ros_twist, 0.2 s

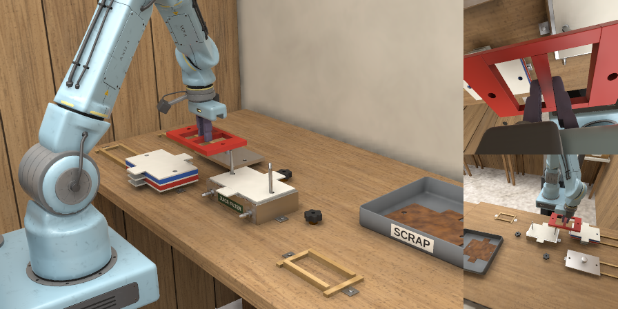R 477 186 151, 1 0 -100, 1 -100 0, 15. Base. Camera -273 -1059 634, 52 78 -35, 82 -57 -5

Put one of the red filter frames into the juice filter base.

twist: {linear: {x: 0.079, y: -0.219, z: 0.007}, angular: {x: 0.00, y: 0.00, z: 0.00}}
gripper: {position: 0.000}
cmd_vel: {linear: {x: 0.000, y: 0.000}, angular: {z: 0.00}}
